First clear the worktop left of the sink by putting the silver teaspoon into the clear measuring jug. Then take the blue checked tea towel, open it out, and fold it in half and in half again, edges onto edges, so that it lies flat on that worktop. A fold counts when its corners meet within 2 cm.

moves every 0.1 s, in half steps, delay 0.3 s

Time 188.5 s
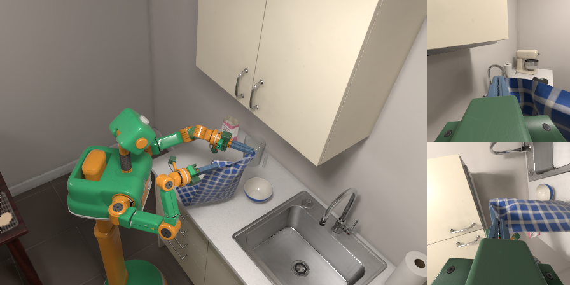C545 R519782512579518559468593515003e476820461 L559784533595505468468501405002e489816585

R500408500520502491500e489454520 L496410501496490476500
R501408499520500491500e486454523 L496410501494490477500
R501408499518500490500e482452521 L497410503493490476500
R501410499518502490500 L496412501496490476500
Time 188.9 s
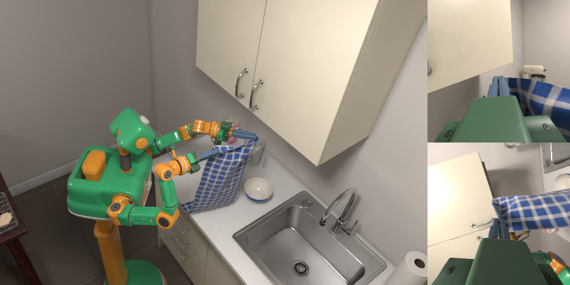C545 R519763513580508560471592526003e474808465 L559764534596489475475501403002e488808579

R500414497517502491500 L496416501496490476500
R500426497516502493500 L494428503497492480500
R500444497513502493500 L496448501497494486500
R501466499 L497468500497496492500
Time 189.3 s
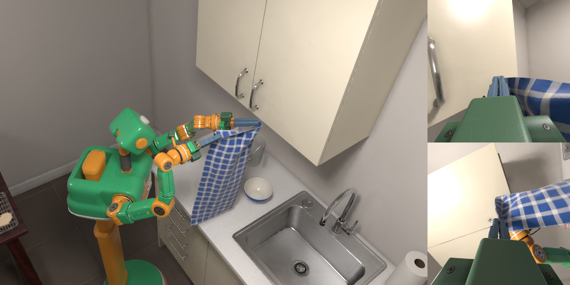C545 R519744514580497560475589537003e468796469 L559745534595473483483501402002e485801571

R503484497
L499498501
R499500499 L499500501501500499500
hold
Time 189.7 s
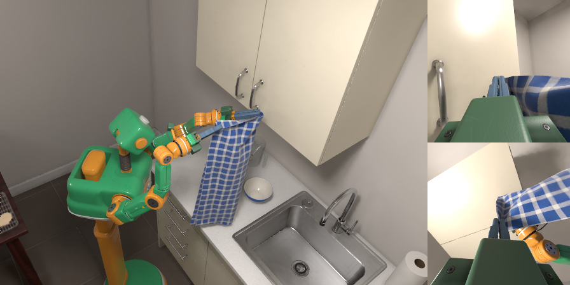C545 R520736514580492559478588542003e464791472 L559737534593466486485500401002e483797567

hold
hold
hold
R496500499 L494502500
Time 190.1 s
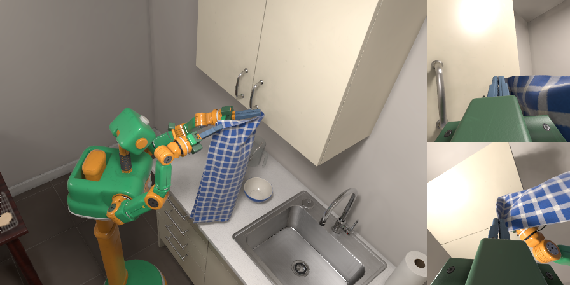C545 R520736513580492559478588542003e464791471 L559737534593466486485501401002e483797567

hold
hold
hold
hold
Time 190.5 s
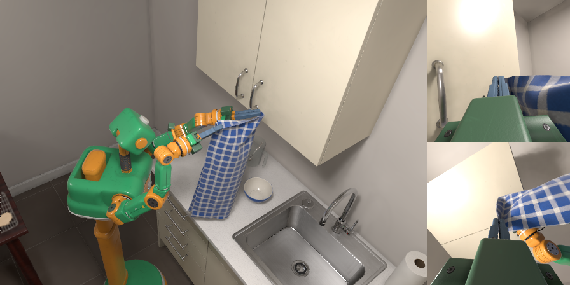C545 R520736513580492559478588542003e464791471 L559738534593466486485501401002e483797568

hold
hold
hold
hold
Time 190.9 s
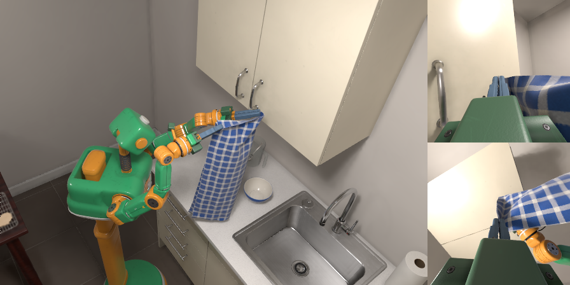C545 R520736513580492559478588542003e464791471 L559738534593466486485501401002e483797568

hold
hold
hold
hold
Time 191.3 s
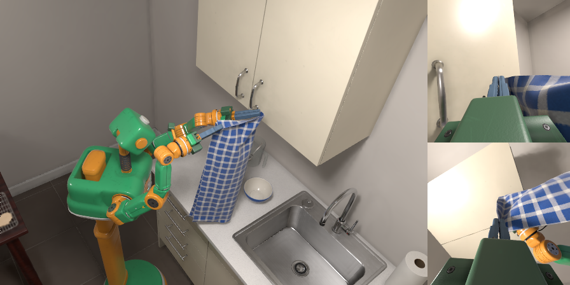C545 R520736513580492559478588542003e464791471 L559738534593466486485501401002e483797568

hold
hold
hold
hold
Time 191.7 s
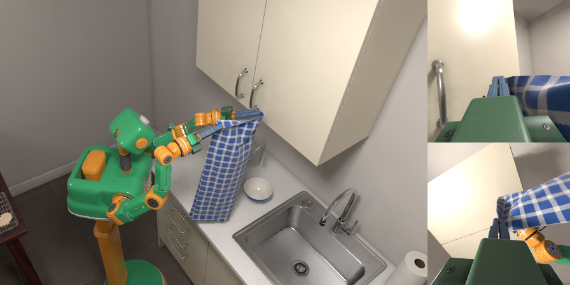C545 R520736513580492559478588542003e464791471 L559738534593466486485501401002e483797568

hold
hold
hold
hold
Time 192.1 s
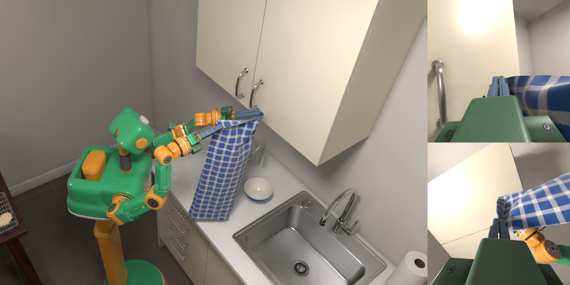C545 R520736513580492559478588542003e464791471 L559738534593466486485501401002e483797568

hold
hold
hold
hold
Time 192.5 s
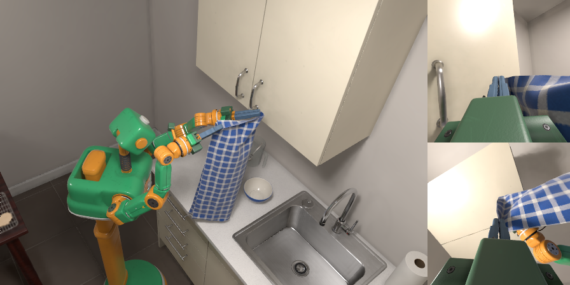C545 R520736513580492559478588542003e464791471 L559738534593466486485501401002e483797568

hold
hold
hold
hold
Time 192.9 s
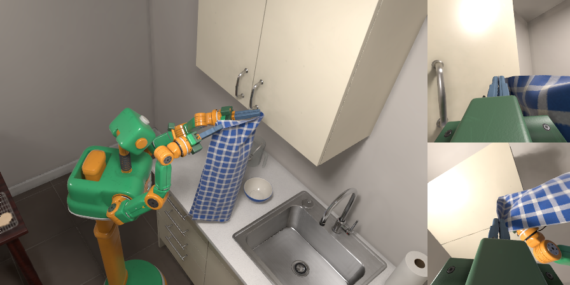C545 R520736513580492559478588542003e464791471 L559738534593466486485501401002e483797568

hold
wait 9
R494500500494500494500
R496500501486502489500 L497498500
R496500501473502482500 L497496500499500499500
